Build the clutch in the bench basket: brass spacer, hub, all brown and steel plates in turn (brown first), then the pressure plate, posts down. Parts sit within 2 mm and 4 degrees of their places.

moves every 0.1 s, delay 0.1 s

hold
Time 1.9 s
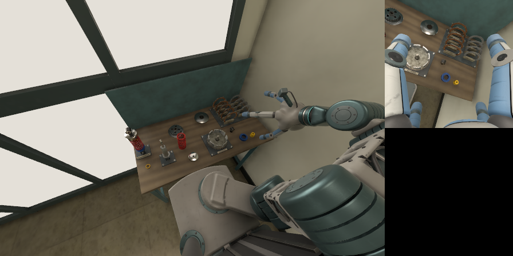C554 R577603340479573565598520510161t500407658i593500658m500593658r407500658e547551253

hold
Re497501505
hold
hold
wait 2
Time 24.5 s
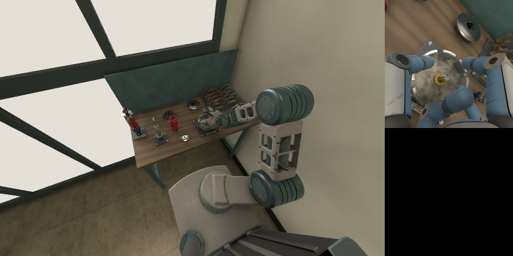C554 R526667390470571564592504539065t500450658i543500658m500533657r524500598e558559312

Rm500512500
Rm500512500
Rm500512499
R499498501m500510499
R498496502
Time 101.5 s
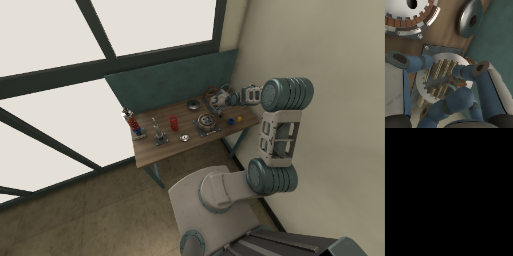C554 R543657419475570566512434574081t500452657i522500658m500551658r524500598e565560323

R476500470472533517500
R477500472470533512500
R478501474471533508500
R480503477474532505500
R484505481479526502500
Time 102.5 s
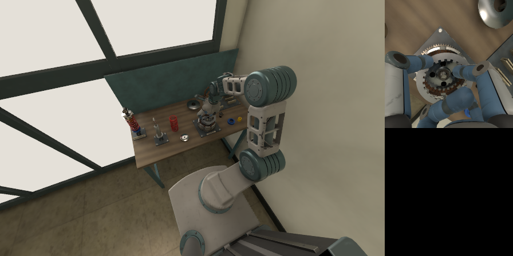C554 R525661393491597520592500540081t500452657i522500658m500551658r524500598e551556325

hold
hold
hold
R500503500
R500506500
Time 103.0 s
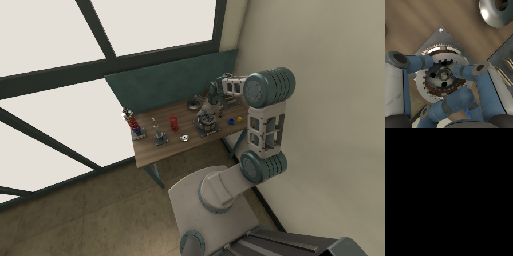C554 R525661393491598520592500540081t500452657i522500658m500551658r524500598e551556325

R500510500501500500500
R499512499502501500500
R499512499
R500509500
R500506500
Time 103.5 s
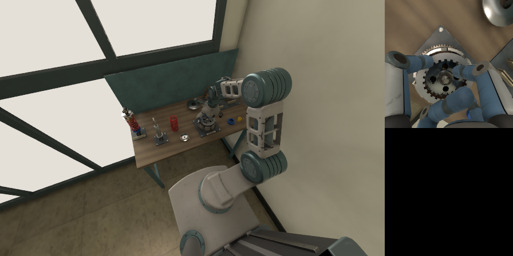C554 R525666393491597522592499539081t500452657i522500658m500551658r524500598e550557327

R500504500
hold
R500501500
hold
R501501499
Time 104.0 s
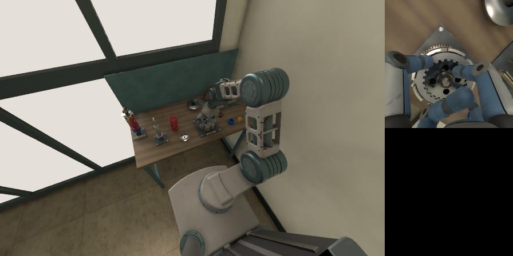C554 R525669393492597522592499539081t500452657i522500658m500551658r524500598e550558328

R501501500
R500500501
R499500501
R499501500499499500500
R500500499499500499500
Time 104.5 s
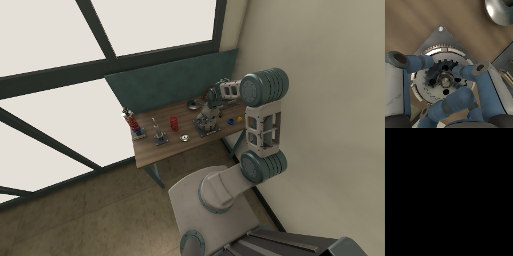C554 R525669393492597522592499539081t500452657i522500658m500551658r524500598e550558328

R501500499
R500500500499500500500
R500501501
R500501501498500499500
hold
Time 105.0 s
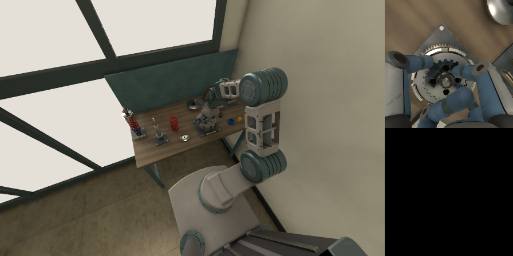C554 R525669393492598520592499539081t500452657i522500658m500551658r524500598e549559329

hold
R500500500
hold
hold
R500500500499500500500
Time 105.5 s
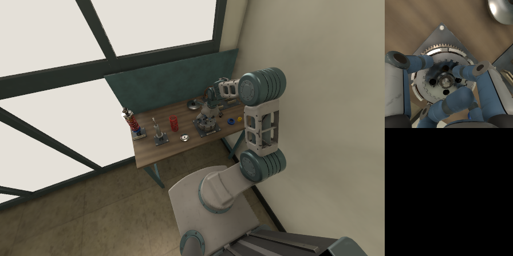C554 R525669393493598519592499539081t500452657i522500658m500551658r524500598e549559330

R499499500
R500499500499500499500
R501500500499499500500
R500500501
R499500501500501500500
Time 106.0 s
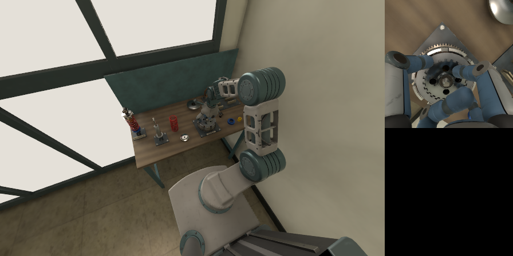C554 R525669393493598517592499540081t500452657i522500658m500551658r524500598e549559330

R499500500
R500500499500499500500
R500500500499499500500
R500501500499500499500
hold
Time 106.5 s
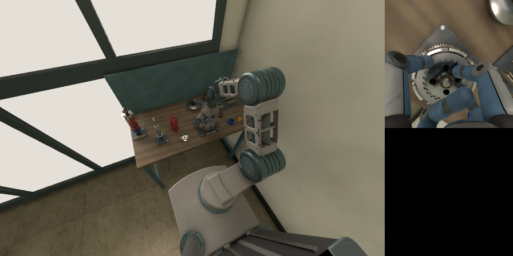C554 R524669393493598517592499540081t500452657i522500658m500551658r524500598e549559331

R500500500
hold
hold
Rt500499501m500503500
Rt500498502m500505500
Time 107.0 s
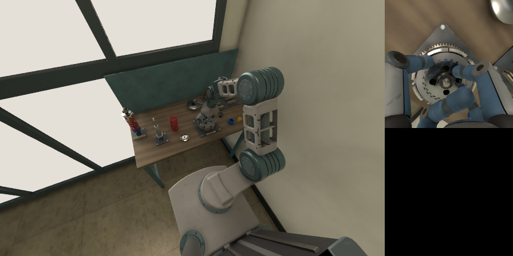C554 R524669393494598516592499540081t500452657i522500658m500551658r524500598e548559331

Rt500497503m500507500
Rt500497502m500508500
Rt500496501m500509500
Rt500495500m500510500
hold
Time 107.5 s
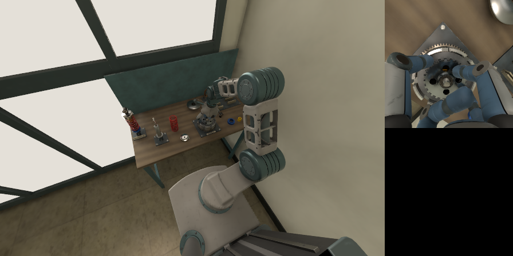C554 R524669393494598516592499540082t500451659i522500658m500552658r524500598e548559331

hold
hold
R500498501
R500495501
R500492501
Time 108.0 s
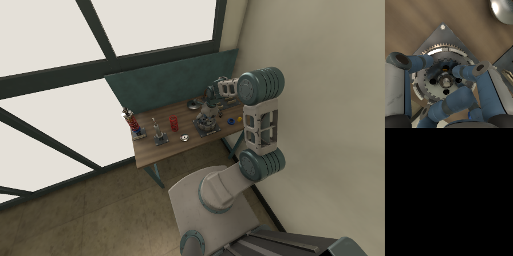C554 R524669393494598516592499540083t500451659i522500658m500552658r524500598e548559331

R500492500t500503499m500496500
R500494499t500504499
hold
hold
hold
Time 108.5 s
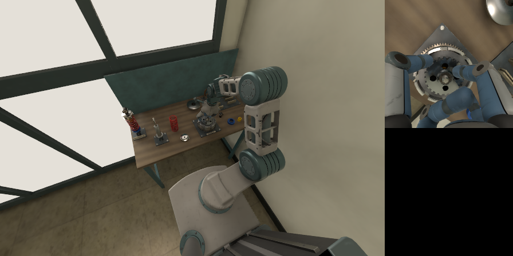C554 R525666393494598517592499540086t500451658i522500658m500555658r524500598e549558329

Rt500485500m500508500
hold
hold
Rm500503499
hold
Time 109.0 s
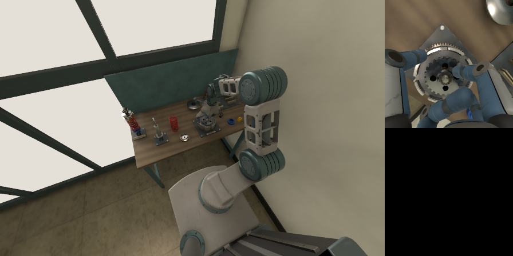C554 R525666393494598516592499540105t500437658i522500658m500561658r524500598e549558329

hold
hold
hold
hold
R500497501501499500500
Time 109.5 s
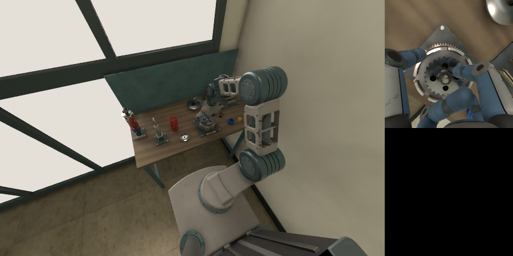C554 R525666393494598516592499540107t500436658i522500658m500562657r524500598e549558329

R501493502503496500500
R503488506508490501500
R505485511514482502500
R509482516521473501500
R510481521528467499500
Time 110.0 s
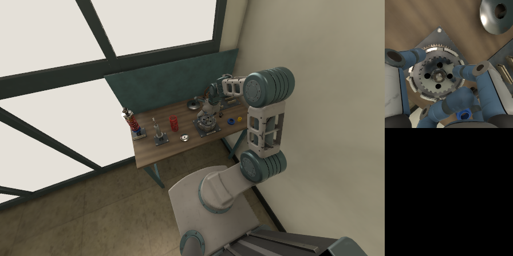C554 R526661396490596526585495552107t500436658i522500658m500562657r524500598e552556325

R511482525531463496500
R512485527532462492500
R513490531529462487500
R514494533527462482500
R514499536525461477500e516519522
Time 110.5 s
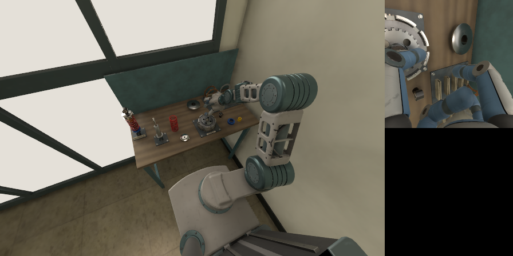C554 R531653411470575558534452581107t500436658i522500658m500562657r524500598e561556320

R514502536523461474500e515522525
R513503537523462473500e515524527
R513505537524463472500e514525527
R514510536525464472500e515529528
R513516537526464472500e516537530
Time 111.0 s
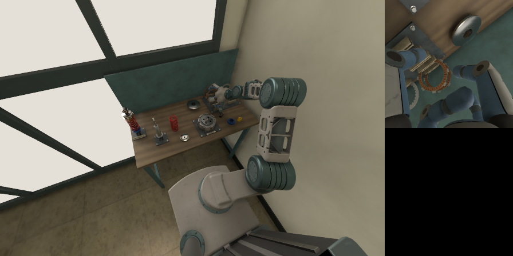C554 R537653430459566563454425548107t500436658i522500658m500562657r524500598e569567333

R513522537526466473500
R511527535525468475500
R508528532522474479500
R504527527517481484500
R500522522511489491500
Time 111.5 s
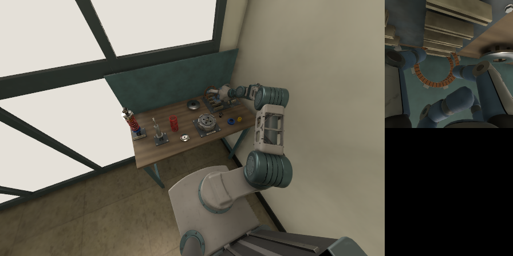C554 R543664448449559563416451478107t500436658i522500658m500562657r524500598e577589349

R497517517505495496500
R496511512
R496506508
R497502505
hold
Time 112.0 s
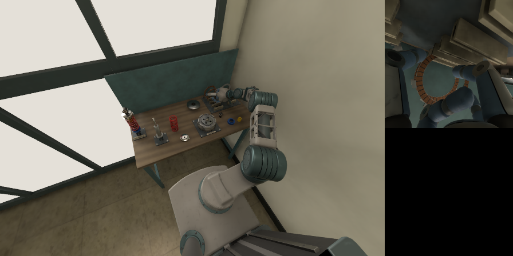C554 R542672457447557563415461464107t500436658i522500658m500562657r524500598e576600357

R499500501
hold
hold
hold
Rt500506500m500488500
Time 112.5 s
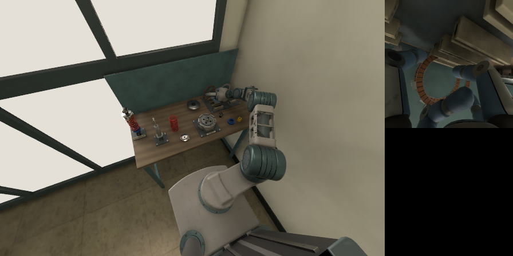C554 R542672458448557563415461464107t500436658i522500658m500562657r524500598e576600357

Rm500486500
Rm500486500
Rt500505500m500486500
Rt500506499m500485499
Rt500508498m500484498
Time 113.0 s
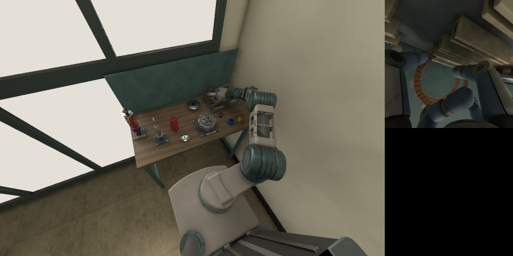C554 R542672458448557563415461464095t500440658i522500658m500554658r524500598e576600357

Rt500510498
Rt500512498
Rt500514499
hold
hold
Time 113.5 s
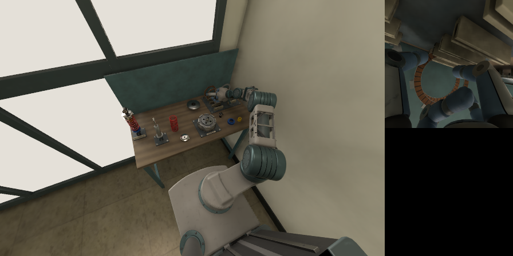C554 R542672458447557563415461464095t500441657i522500658m500554659r524500598e576600357

hold
hold
hold
hold
R499500500
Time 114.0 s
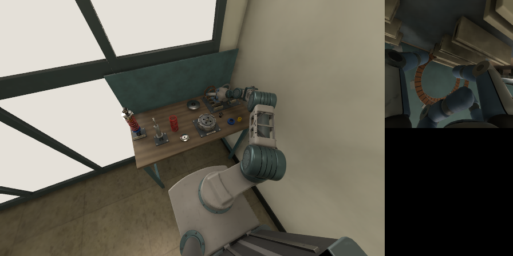C554 R542672458448557563415461464095t500442657i522500658m500555659r524500598e576600357

hold
hold
R499498500
R499495500
R499489500
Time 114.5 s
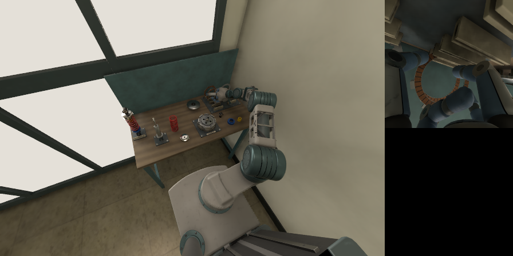C554 R542672458448557563415462464095t500441657i522500658m500555659r524500598e576600357

R500484500
R500479497499502501500
R500476494497504503500
R498476486492509508500
R496480479487515514500
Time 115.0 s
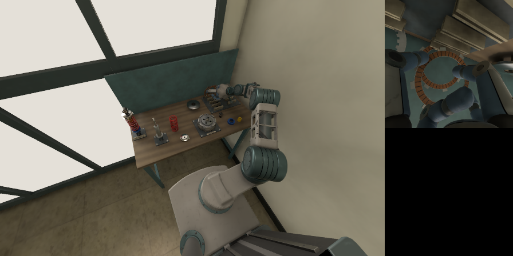C554 R542663456448557564415459467095t500442657i522500658m500555659r524500598e575593354

R493485471482523520500e493469474
R491490465478528524500e491470472
R490493461476530527500
R490495461476532528500
R490495461477533528500
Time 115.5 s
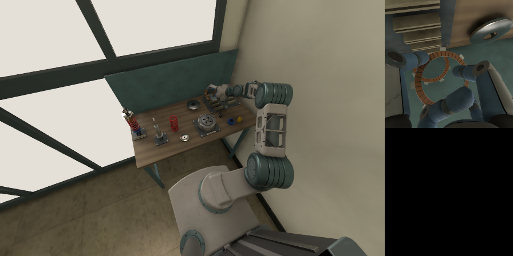C554 R538656441454560565434428520095t500442657i522500658m500555659r524500598e572577341

R490495461478533528500
R490495461478533528500
R490496462478533528500
R489497462479534528500
R489499462479535527500
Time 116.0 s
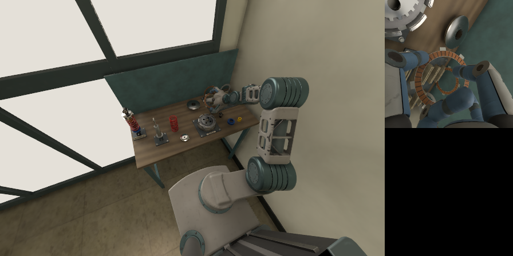C554 R533654420462565566503430571095t500442657i522500658m500555659r524500598e566562326

R489503462478535526500e489486473
R490508464477535524500
R491512465478535522500
R491515468480533519500
R492517475483527515500
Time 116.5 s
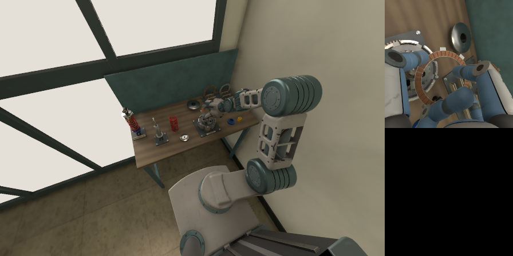C554 R528656400471575560573476564095t500442657i522500658m500555659r524500598e560554314

R495516482488520510500
R497513490493512506500
R499509495
R500504499499501500500
hold
